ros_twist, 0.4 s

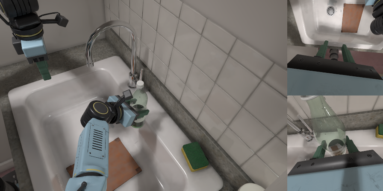R 629 -121 114, 85 15 -51, 19 -98 2, 58. L 379 24 291, 0 0 -100, -13 -99 0, 45. Camera 365 -490 709, 39 52 -76, 84 -53 7

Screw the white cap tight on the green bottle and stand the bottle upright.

right_twist: {linear: {x: 0.208, y: -0.031, z: -0.003}, angular: {x: 0.00, y: 0.01, z: -0.20}}
right_gripper: {position: 0.052}
left_twist: {linear: {x: 0.000, y: 0.000, z: 0.000}, angular: {x: 0.00, y: 0.00, z: 0.00}}
left_gripper: {position: 0.045}
